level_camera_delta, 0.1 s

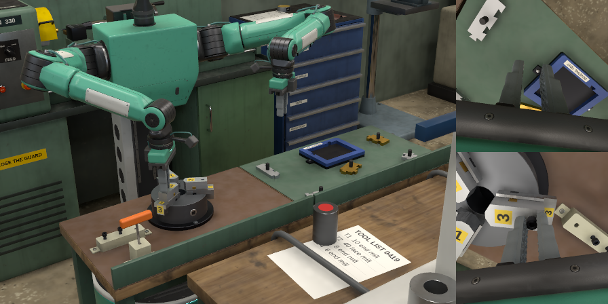R -194 812 1562, 1 100 0, -17 0 -99, 12. L 157 754 1957, 0 100 1, 45 0 89, 20. Camera 937, -1 42 91, 100 3 0

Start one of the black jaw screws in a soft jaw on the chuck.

R501501501500561500496 L500500500
